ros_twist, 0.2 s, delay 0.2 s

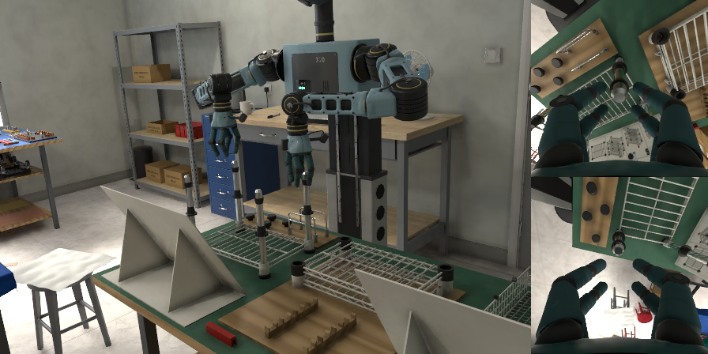R 382 -172 284, 0 0 -100, 97 23 0, 34, tips 19 -25 131, 19 25 131, -19 26 131, -19 -26 131. L 379 147 233, 0 0 -100, 51 86 0, 34, tips 18 25 131, 19 -25 131, -19 -24 131, -19 25 131. Base. Camera 1423 1076 627, -67 -69 -26, -70 71 -7

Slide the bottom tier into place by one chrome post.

right_twist: {linear: {x: 0.000, y: 0.000, z: 0.000}, angular: {x: 0.00, y: 0.00, z: 0.00}}
right_gripper: {position: 0.034}
right_thumb: {thumb_x: 0.000, thumb_y: 0.000, thumb_z: 0.000}
right_index: {index_x: 0.000, index_y: 0.000, index_z: 0.000}
right_middle: {middle_x: 0.000, middle_y: 0.000, middle_z: 0.000}
right_ring: {ring_x: 0.000, ring_y: 0.000, ring_z: 0.000}
left_twist: {linear: {x: 0.000, y: 0.000, z: 0.000}, angular: {x: 0.00, y: 0.00, z: 0.00}}
left_gripper: {position: 0.034}
left_thumb: {thumb_x: 0.000, thumb_y: 0.000, thumb_z: 0.000}
left_index: {index_x: 0.000, index_y: 0.000, index_z: 0.000}
left_middle: {middle_x: 0.000, middle_y: 0.000, middle_z: 0.000}
left_ring: {ring_x: 0.000, ring_y: 0.000, ring_z: 0.000}
cmd_vel: {linear: {x: 0.000, y: 0.000}, angular: {z: 0.00}}
